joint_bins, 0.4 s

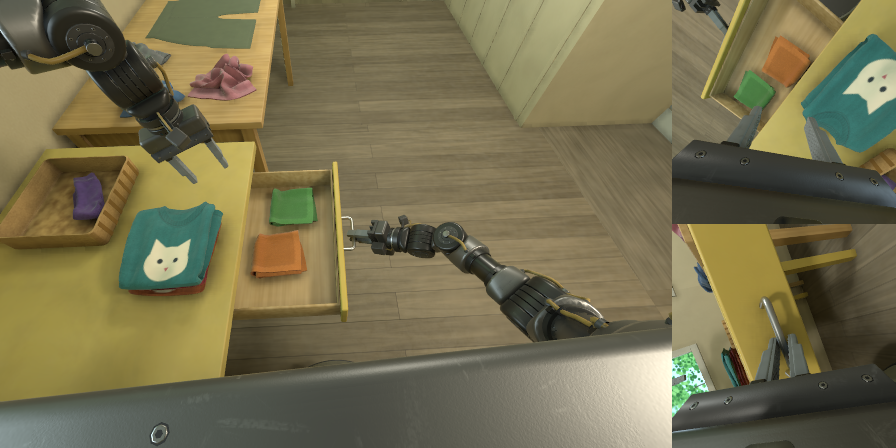R joints 22 23 -38 64 -39 9 102, 546 -101 711, 41 81 -42, -17 -38 -91, 13. L joints 102 34 -105 93 -70 16 -9, 564 218 1012, 0 -21 -98, -34 92 -19, 61. Torso joints 773. Base. Head -6 57. Camera 118 -8 1455, 54 -5 -84, -10 -100 0

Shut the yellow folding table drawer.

129 116 126 126 134 118 126 0 128 128 128 128 128 128 128 141 128 128 128 128 128 128
